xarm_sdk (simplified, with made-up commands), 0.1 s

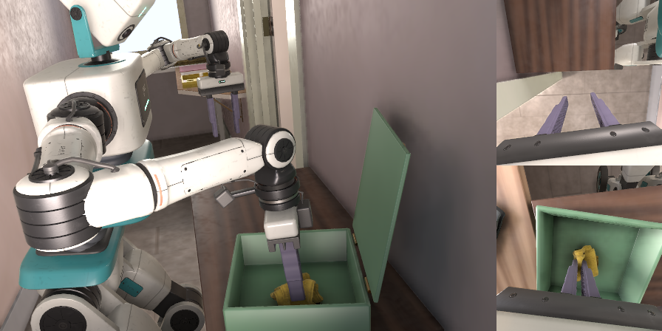R 390 -417 49, 10 -1 -100, 20 98 1, 9. L 333 283 130, 0 -1 -100, -99 -15 0, 56. Base. Camera 278 -1059 532, 8 93 -36, 99 -12 -10
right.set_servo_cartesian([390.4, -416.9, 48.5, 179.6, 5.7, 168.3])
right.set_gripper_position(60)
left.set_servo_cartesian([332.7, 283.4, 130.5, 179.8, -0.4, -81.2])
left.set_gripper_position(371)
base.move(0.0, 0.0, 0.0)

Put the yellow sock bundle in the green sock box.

right.set_servo_cartesian([388.9, -422.0, 43.2, 179.7, 5.7, 168.7])
right.set_gripper_position(245)
left.set_servo_cartesian([332.8, 283.2, 130.6, 179.8, -0.3, -81.3])
base.move(-0.1, 0.0, 0.0)
